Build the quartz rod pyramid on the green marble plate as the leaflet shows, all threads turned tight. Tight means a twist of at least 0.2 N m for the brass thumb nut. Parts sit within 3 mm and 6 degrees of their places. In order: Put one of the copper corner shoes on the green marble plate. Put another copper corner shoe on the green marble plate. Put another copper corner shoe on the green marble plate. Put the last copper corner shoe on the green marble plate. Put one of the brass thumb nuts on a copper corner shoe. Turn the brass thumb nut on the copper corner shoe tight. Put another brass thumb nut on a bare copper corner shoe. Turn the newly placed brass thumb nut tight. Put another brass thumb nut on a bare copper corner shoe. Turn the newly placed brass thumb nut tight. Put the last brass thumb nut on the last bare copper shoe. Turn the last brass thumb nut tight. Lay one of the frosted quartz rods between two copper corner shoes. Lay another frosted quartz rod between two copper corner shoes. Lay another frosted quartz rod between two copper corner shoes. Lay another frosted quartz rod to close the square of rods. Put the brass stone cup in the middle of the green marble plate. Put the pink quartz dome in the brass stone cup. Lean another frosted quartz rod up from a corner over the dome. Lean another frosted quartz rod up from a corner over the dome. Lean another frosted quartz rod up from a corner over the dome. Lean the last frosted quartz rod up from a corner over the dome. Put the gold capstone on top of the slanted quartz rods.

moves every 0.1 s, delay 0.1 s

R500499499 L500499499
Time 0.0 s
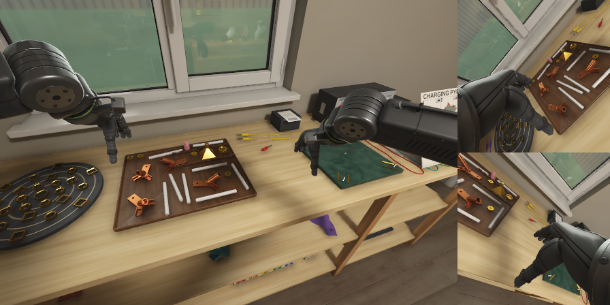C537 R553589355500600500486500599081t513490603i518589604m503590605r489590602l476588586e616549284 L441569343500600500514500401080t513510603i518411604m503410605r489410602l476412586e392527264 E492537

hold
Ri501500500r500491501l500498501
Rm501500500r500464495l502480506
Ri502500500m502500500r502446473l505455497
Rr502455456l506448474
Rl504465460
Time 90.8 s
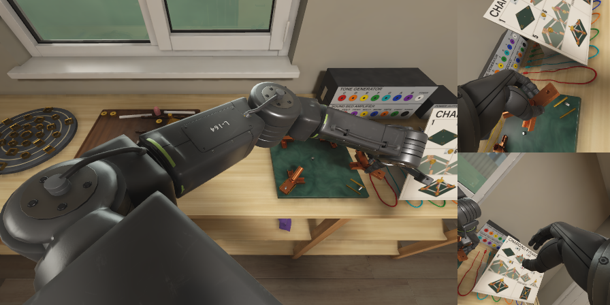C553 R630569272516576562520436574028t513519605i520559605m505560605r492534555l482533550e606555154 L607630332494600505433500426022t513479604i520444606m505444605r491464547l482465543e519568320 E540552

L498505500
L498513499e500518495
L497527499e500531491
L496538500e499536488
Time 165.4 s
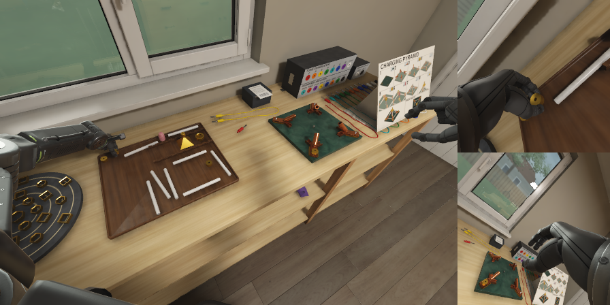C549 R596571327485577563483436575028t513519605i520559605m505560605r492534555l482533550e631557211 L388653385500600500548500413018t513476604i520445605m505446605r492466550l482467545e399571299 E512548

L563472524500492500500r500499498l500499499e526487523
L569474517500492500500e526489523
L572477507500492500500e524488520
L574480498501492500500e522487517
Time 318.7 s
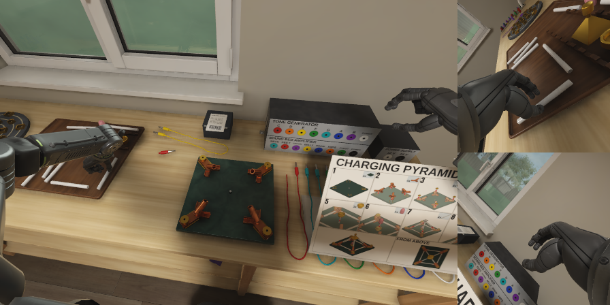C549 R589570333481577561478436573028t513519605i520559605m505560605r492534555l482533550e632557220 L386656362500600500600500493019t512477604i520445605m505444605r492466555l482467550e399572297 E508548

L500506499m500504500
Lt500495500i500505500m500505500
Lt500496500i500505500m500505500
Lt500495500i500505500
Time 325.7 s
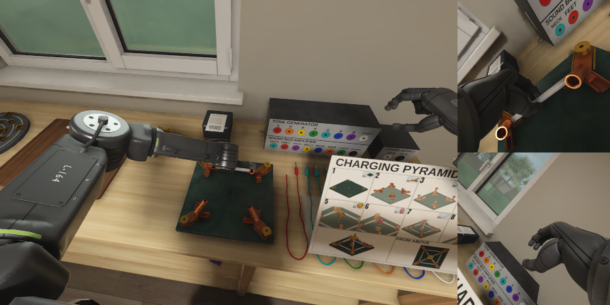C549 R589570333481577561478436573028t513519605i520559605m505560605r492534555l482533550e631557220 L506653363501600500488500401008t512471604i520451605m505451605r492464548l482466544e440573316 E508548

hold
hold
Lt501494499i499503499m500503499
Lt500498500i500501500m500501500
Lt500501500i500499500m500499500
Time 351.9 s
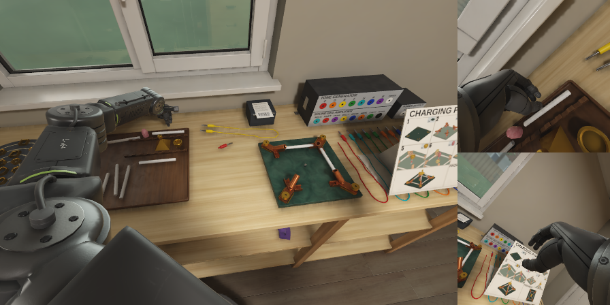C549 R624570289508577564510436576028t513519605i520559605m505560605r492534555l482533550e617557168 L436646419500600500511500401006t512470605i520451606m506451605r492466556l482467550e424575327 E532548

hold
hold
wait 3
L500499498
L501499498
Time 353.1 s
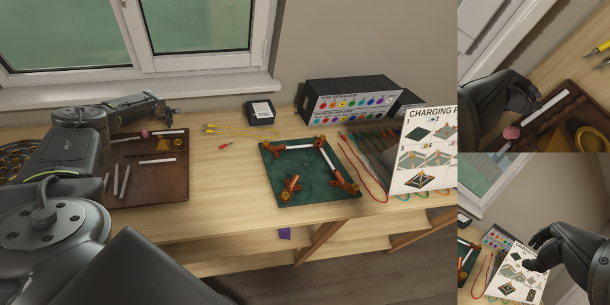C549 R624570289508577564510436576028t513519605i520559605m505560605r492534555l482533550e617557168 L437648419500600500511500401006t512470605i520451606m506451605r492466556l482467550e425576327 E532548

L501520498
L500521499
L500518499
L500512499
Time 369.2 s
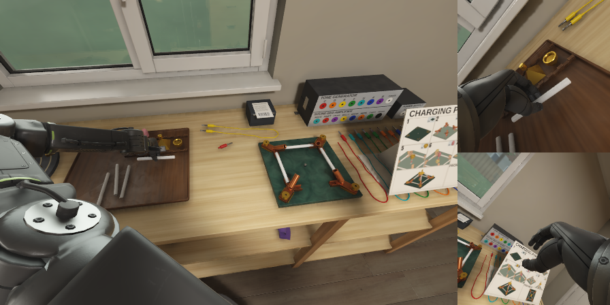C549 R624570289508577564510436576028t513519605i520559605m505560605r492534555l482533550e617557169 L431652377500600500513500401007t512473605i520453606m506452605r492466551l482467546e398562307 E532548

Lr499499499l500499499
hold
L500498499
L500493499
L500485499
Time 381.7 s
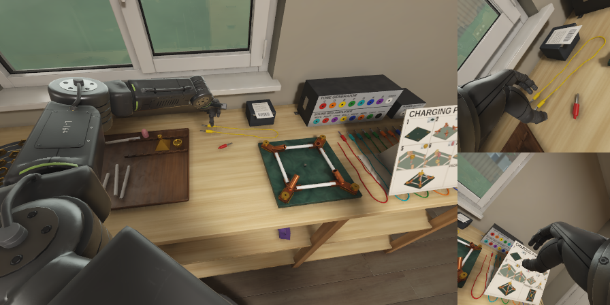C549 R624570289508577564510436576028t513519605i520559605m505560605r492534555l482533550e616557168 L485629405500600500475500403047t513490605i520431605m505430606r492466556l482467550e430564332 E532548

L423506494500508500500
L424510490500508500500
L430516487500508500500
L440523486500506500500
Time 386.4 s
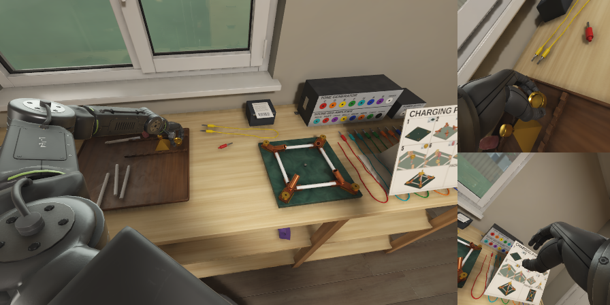C549 R624570289508577564510436576028t513519605i520559605m505560605r492534555l482533550e617557168 L448653399500600500462500408031t513483604i520440605m505438605r492467549l482467544e413568321 E532548

L555473486500507500500
L563476484500508500500
L567478483500508500500e515495512
L569480482500508500500m500506499r500499499l500499500e520496515
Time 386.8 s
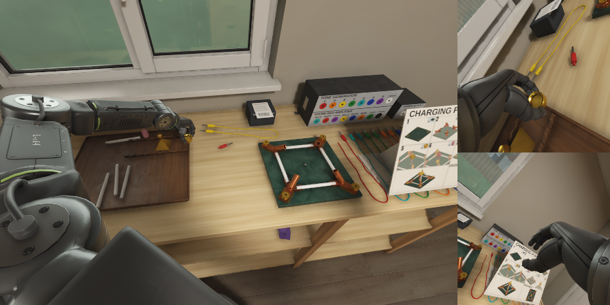C549 R624570289508577564510436576028t513519605i520559605m505560605r492534555l482533550e617557168 L463645396500600500456499410031t513483604i520440605m505438605r492466548l482466543e413566322 E532548

L569480482500508500500e523496516
L569482482500508500500e527498517
L569482482500508499500e529499517
L569483482500509499500e535499519
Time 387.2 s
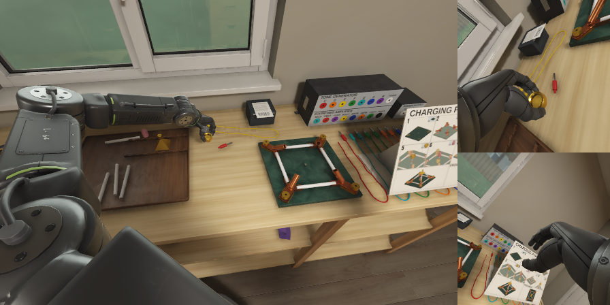C549 R624570289508577564510436576028t513519605i520559605m505560605r492534555l482533550e616557168 L487638390499600500448499415031t513483604i520440605m505438605r492465547l482465543e422565328 E532548

L570483482500509499500
L570484482500509500500
L570485482500508500500
L570485482500508500500
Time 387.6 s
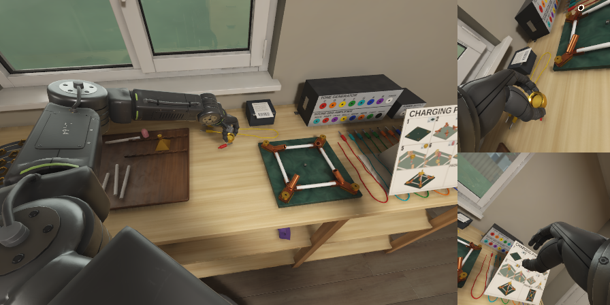C549 R624570289508577564510436576028t513519605i520559605m505560605r492534555l482533550e616557168 L506634386500600499441499419031t513483604i520440605m505438605r492465547l482465543e430565332 E532548

L570485482500508499500e550499514
L569485482500509499500e552497512
L569486482500509499500e553497509
L569486482501508500500e556498506
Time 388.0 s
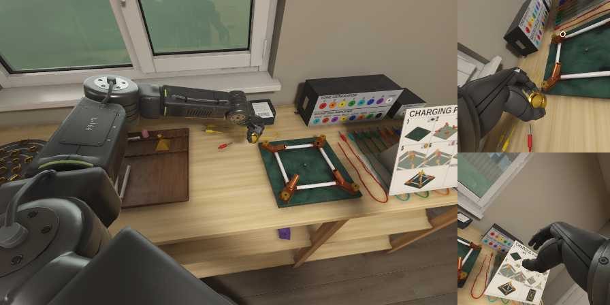C549 R624570289508577564510436576028t513519605i520559605m505560605r492534555l482533550e616557168 L530630380500600499433499426031t513483604i520440605m505438605r492465547l482465543e448564337 E532548

L570487482501508500500e559500503
L570487482501508499500e562499500
L569487482500508499500
L564488483500508499500
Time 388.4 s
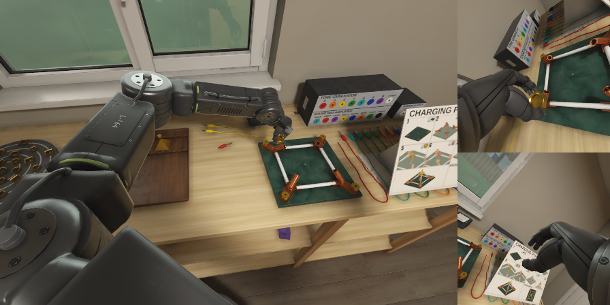C549 R624570289508577564510436576028t513519605i520559605m505560605r492534555l482533550e616557168 L549626375499600500428499431031t513483604i520440605m505438605r492465547l482465543e462564338 E532548

L557491484500507499500
L547494487500506500500
L537496490
L525498493
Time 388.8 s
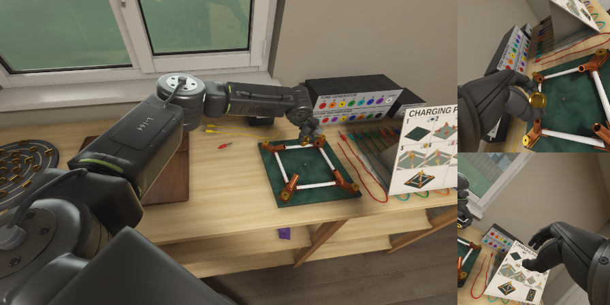C549 R624570289508577564510436576028t513519605i520559605m505560605r492534555l482533550e616557168 L568624371500600499422499437031t513483604i520440605m505438605r492465547l482465543e478564336 E532548

L516499495501501499500
L508500497
hold
hold
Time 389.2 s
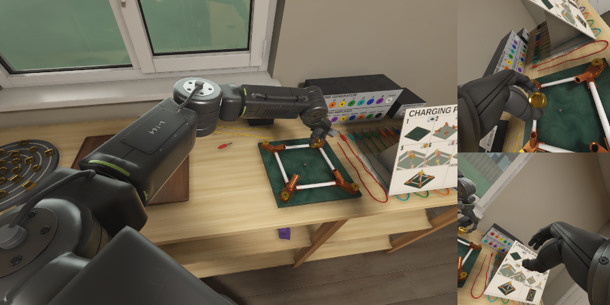C549 R624570289508577564510436576028t513519605i520559605m505560605r492534555l482533550e616557168 L575624369500600499421499438031t513483604i520440605m505438605r492465547l482465543e485565333 E532548

hold
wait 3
L497499500
hold
hold
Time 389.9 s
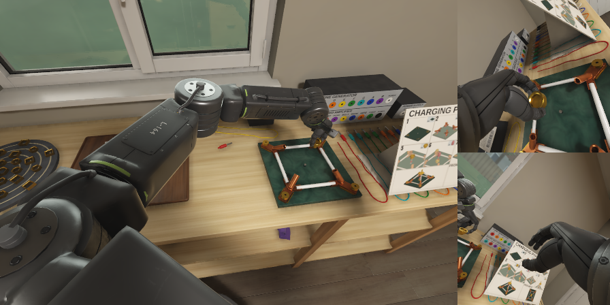C549 R624570289508577564510436576028t513519605i520559605m505560605r492534555l482533550e616557168 L575624369500600500421500438031t513483604i520440605m505438605r492465547l482465543e485565333 E532548

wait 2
R498501500 L498501499
R498507500e501509502 L498507499e502506500
R498516500e501518502 L498516499e502515499
R498526499e501526501 L498525500e503524499
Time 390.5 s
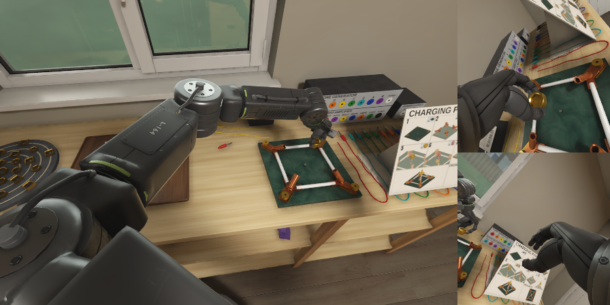C549 R624571289508577564510436576028t513519605i520559605m505560605r492534555l482533550e616558168 L575624369500600500421500438031t513483604i520440605m505438605r492465547l482465543e486566333 E532548

R499532500e501529501 L499531500e503530499
R499532499e501529501 L499531500e503532499
R498530500e501529501 L498530499e502531499
R498528499e501528501 L498527499500500500500e502530499
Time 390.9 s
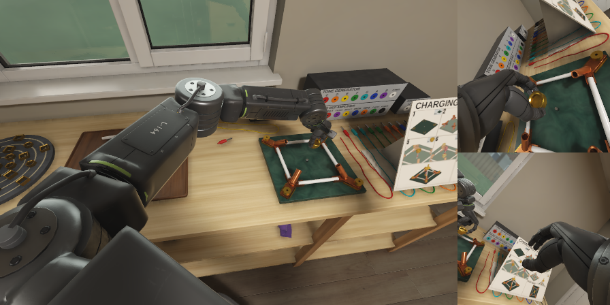C549 R624572289508577564510436576028t513519605i520559605m505560605r492534555l482533550e616557168 L575625369500600500421500438031t513483604i520440605m505438605r492465547l482465543e486565333 E532548

R498525499e501527502 L498525499e502528499
R498522499e501526502 L498521499e502525500
R499514500e501522502 L499515499e501519500
hold
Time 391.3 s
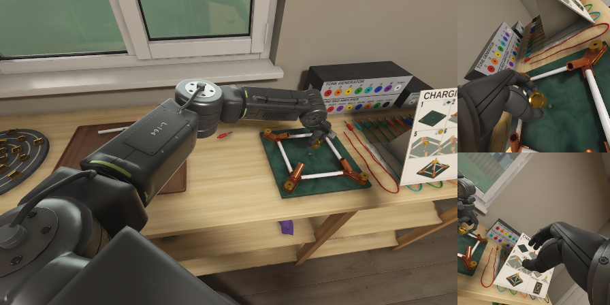C549 R624572289508576564510436576028t513519605i520559605m505560605r492534555l482533550e616557168 L575625369500600500421500438031t513483604i520440605m505438605r492465547l482465543e486566333 E532548

hold
hold
hold
L499505499
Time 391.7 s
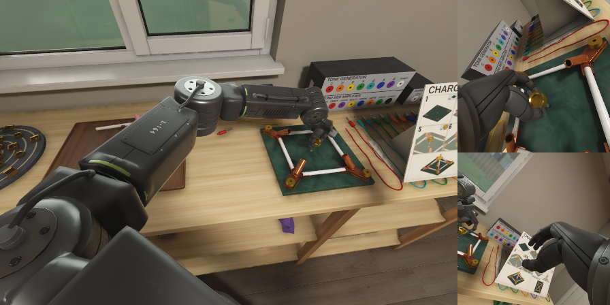C549 R624570289508576564510436576028t513519605i520559605m505560605r492534555l482533550e616557168 L575624369500600500421500438031t513483604i520440605m505438605r492465547l482465543e486565333 E532548

L499511499
L499513499
L499512499
hold
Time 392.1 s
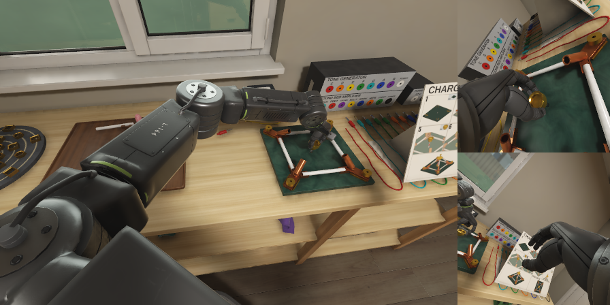C549 R624570289508577564510436576028t513519605i520559605m505560605r492534555l482533550e616557168 L575627369500600500421499438031t513483604i520440605m505438605r492465547l482465543e486566333 E532548

hold
R498499499
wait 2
L499500499
L500501499501500499500
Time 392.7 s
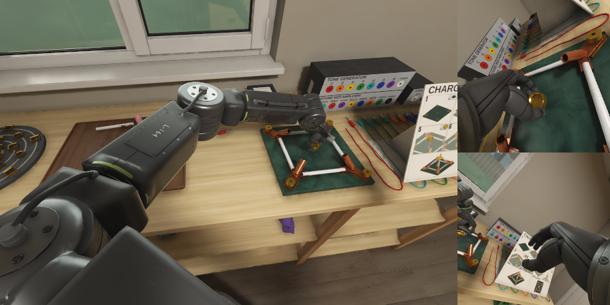C549 R624570289508577564510436576028t513519605i520559605m505560605r492534555l482533550e616557168 L575628369500600500421500438031t513483604i520440605m505438605r492465547l482465543e486567333 E532548

L500502500
L499503500
L499505500
L498507499
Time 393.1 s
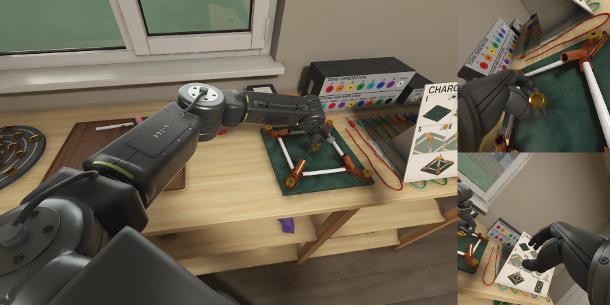C549 R624570289508577564510436576028t513519605i520559605m505560605r492534555l482533550e616557168 L576629369500600500421501438031t513483604i520440605m505438605r492465547l482465543e487568333 E532548

L499508499
L499508499
hold
L498503499
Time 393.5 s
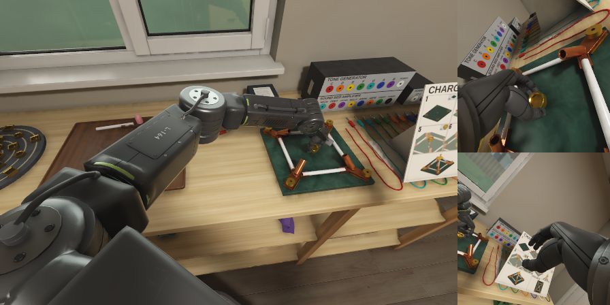C549 R624570289508577564510436576028t513519605i520559605m505560605r492534555l482533550e616557168 L576632369500600500421501438031t513483604i520440605m505438605r492465547l482465543e487569332 E532548

hold
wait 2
Lt500494499i499503499m500503499
L499498500t500501500i500501500m500501500
Li500499500m500499500
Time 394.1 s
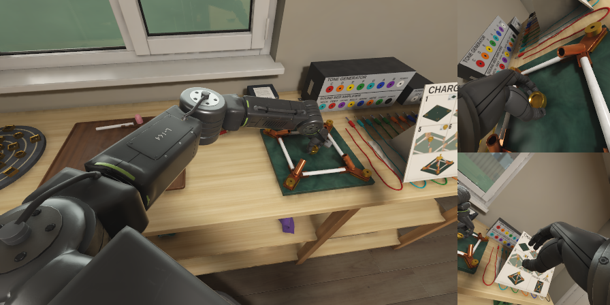C549 R624570289508577564510436576028t513519605i520559605m505560605r492534555l482533550e616557168 L576632369500600501421501438033t513484604i520439605m505438605r492465547l482465543e487570332 E532548

Lt500501500i500498500m500498500
Lt500501500i500497500m500497500
Lt500502500i500497500m500497500
Lt500505500i500495500m500495500r500501503l500500501
Lt500504500l500502504
Lr500501506
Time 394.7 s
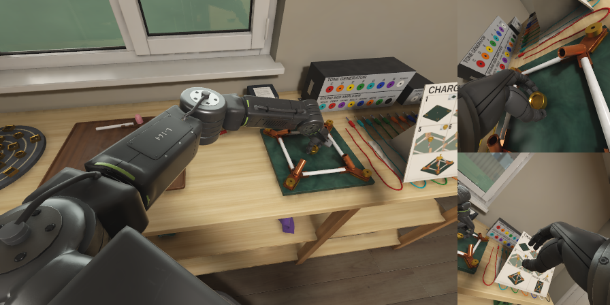C549 R624570289508577564510436576028t513519605i520559605m505560605r492534555l482533550e616557168 L576632369501600501421501438039t513487605i520435605m506434606r492465547l482465543e487570332 E532548

Ll500501502
L498498499i500499500r500501503l501500501
L498492499r500500502l501500501
L498484499r500500502
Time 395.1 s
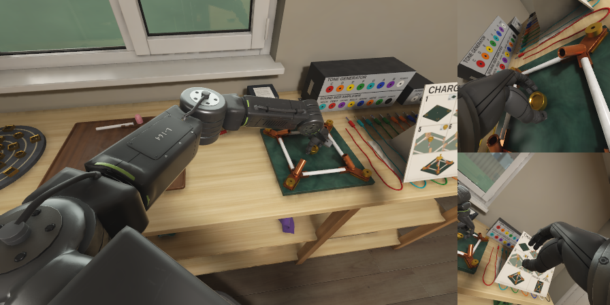C549 R624570289508577564510436576028t513519605i520559605m505560605r492534555l482533550e616557168 L576632369501600501421501438045t513489605i520433605m506431606r492466553l482467547e487570332 E532548

L495472500l500500501
L489464502500498500500t500497500i500503500m500503500l500500503
L470465507500493500500i500501500m500502500l500500502e473477512
L450472513500487500500t500493499i500503500m500504499r500500499l500500501e457478514
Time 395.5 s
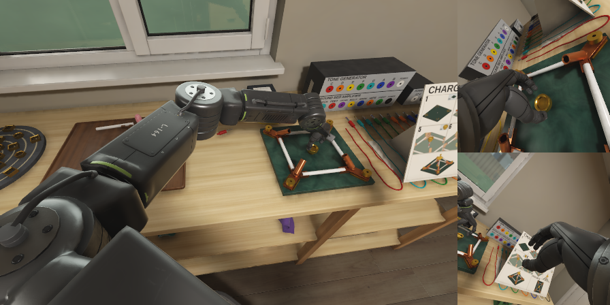C549 R624570289508576564510436576028t513519605i520559605m505560605r492534555l482533550e616557168 L574624369501600501422501438043t513488605i520433605m506433606r492466555l482467549e483565334 E532548

L434481518499483500500t500497500i500503500m500504500r500500501l500500501e443481513
L426488520499481500500t500496500m500503500r499500500l501500500
L423492520499480500500t500500501r500500501l500500501
L422494520499479501500t500497500i500502500m500501500l500500499
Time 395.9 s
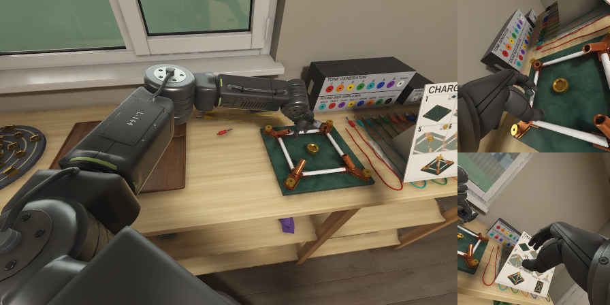C549 R624570289508576564510436576028t513519605i520559605m505560605r492534555l482533550e616557168 L558618374501600501432501427035t513484604i520436605m506436605r492466555l482467550e470560338 E532548

L422495520499479501500t500501500i500501500l499500500
L422496521500479501500l501500500e444495496
L421497521500479500500l500500501e446495492
L421498520500479500500e448496490
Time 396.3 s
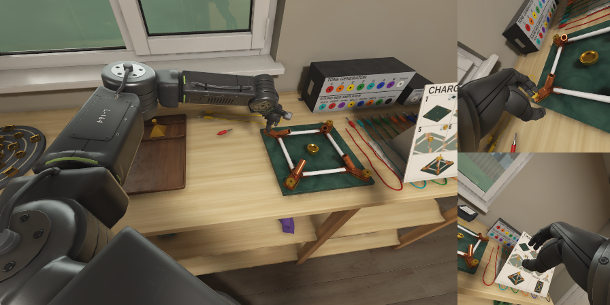C549 R624570289508576564510436576028t513519605i520559605m505560605r492534555l482533550e616557168 L535617380500600500449501414034t513484605i520437605m505437605r492466555l482467550e451559338 E532548

L422498520499479500500e450498487
L422498520499479500500e454500486
L423499520499479501500e457500484
L423499520500479501500e460500483
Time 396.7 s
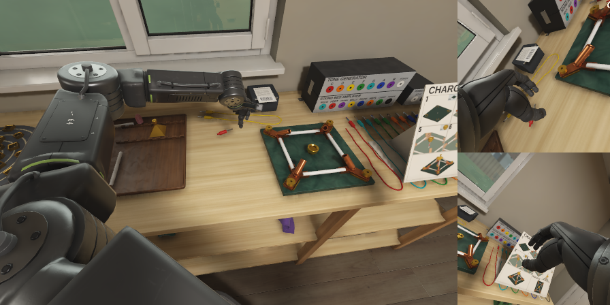C549 R624570289508576564510436576028t513519605i520559605m505560605r492534555l482533550e616557168 L511616387501600500470500405034t513484604i520437605m505437605r492466556l482467551e435558334 E532548

L423500520500479501500e463501483
L423500520500479501500e465500482
L423500520500479500500
L423501520500480500500
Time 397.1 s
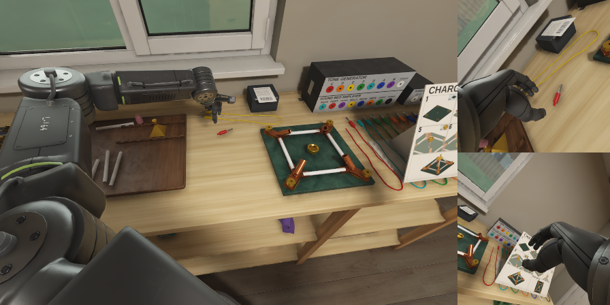C549 R624570289508577564510436576028t513519605i520559605m505560605r492534555l482533550e616557168 L485616394500600500494500400034t513484604i520437605m505437605r492466556l482467551e420558327 E532548

L423501520500480500500
L423502520500479501500
L423502520500479501500
L423502520500479501500
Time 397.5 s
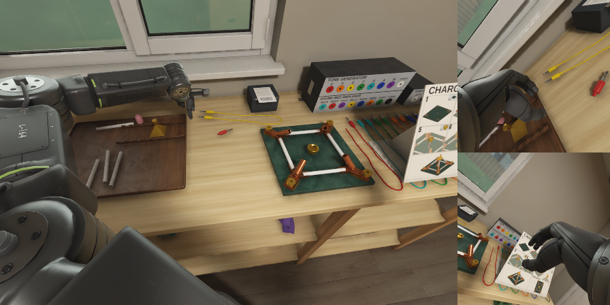C549 R624570289508577564510436576028t513519605i520559605m505560605r492534555l482533550e617557169 L464617400501600500513500401034t513484604i520437605m505437605r492466556l482467551e414559323 E532548

L423503520500479500500
L424504520500479500500
L424506520501479501500
Re500501501 L425507519501480501500e502500502
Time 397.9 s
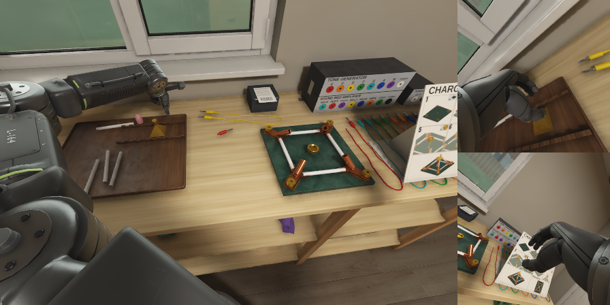C549 R624570289508577564510436576028t513519605i520559605m505560605r492534555l482533550e617557169 L441618406501600499535499406034t513484604i520437605m505437605r492466556l482467551e410559320 E532548

L430508518501481501500
L438508516501483501500
L450508513500487501500
L461509510500490501500
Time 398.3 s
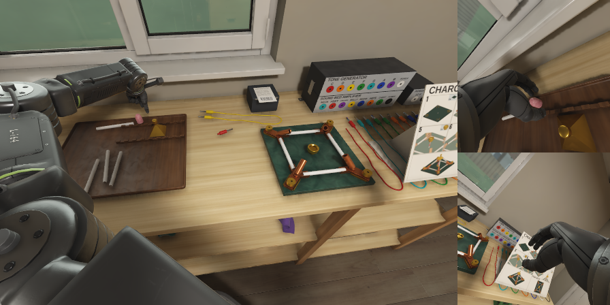C549 R624570289508577564510436576028t513519605i520559605m505560605r492534555l482533550e617557169 L416621413501600499555499417034t513484604i520437605m505437605r492466556l482467551e412560321 E532548

L474509506
L484509504
hold
hold
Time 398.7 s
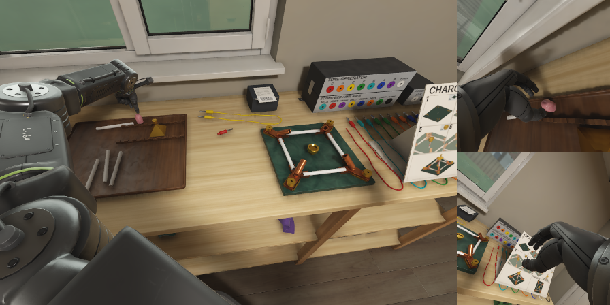C549 R624570289508577564510436576028t513519605i520559605m505560605r492534555l482533550e617557168 L408624415500600499561499421034t513484604i520437605m505437605r492466556l482467551e414561323 E532548

hold
hold
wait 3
L502499498
hold
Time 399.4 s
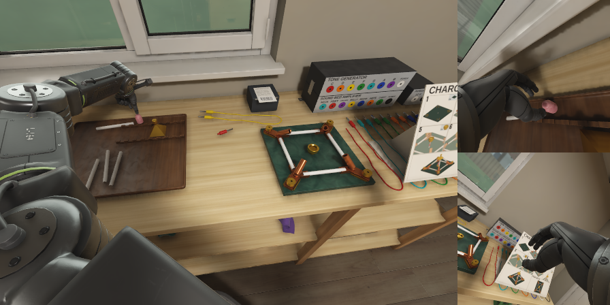C549 R624570289508577564510436576028t513519605i520559605m505560605r492534555l482533550e617557169 L407624415500600499561500421034t513484604i520437605m505437605r492466556l482467551e414562323 E532548

hold
hold
hold
L501506498501500500500
L502514497
